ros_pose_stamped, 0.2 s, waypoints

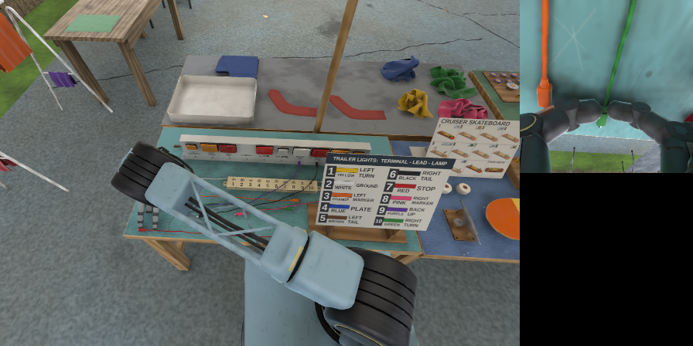R 540 699 855, -8 30 -95, -99 -10 6, 5, tips 0 -17 157, 30 120 161, 0 11 161, -30 109 169. Base. Head -2 57. Camera 10 201 1909, 55 -2 -83, -3 -100 0
pose: {position: {x: 0.5404, y: 0.6987, z: 0.8554}, orientation: {x: -0.729, y: 0.667, z: 0.131, w: 0.082}}
gripper: {position: 0.0047}
thumb: {thumb_x: 0.0000, thumb_y: -0.0173, thumb_z: 0.1574}
index: {index_x: 0.0303, index_y: 0.1198, index_z: 0.1609}
middle: {middle_x: 0.0000, middle_y: 0.0106, middle_z: 0.1607}
ring: {ring_x: -0.0303, ring_y: 0.1093, ring_z: 0.1687}
base: {forward: 0.0000, left: 0.0000, turn_left: 0.000}
head: {pan: -0.027, tilt: 0.988}

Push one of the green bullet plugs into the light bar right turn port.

pose: {position: {x: 0.5395, y: 0.6995, z: 0.8521}, orientation: {x: -0.728, y: 0.667, z: 0.129, w: 0.086}}
gripper: {position: 0.0000}
thumb: {thumb_x: 0.0000, thumb_y: -0.0083, thumb_z: 0.1526}
index: {index_x: 0.0303, index_y: 0.1127, index_z: 0.1663}
middle: {middle_x: 0.0000, middle_y: -0.0060, middle_z: 0.1507}
ring: {ring_x: -0.0303, ring_y: 0.1017, ring_z: 0.1734}
head: {pan: -0.029, tilt: 0.987}
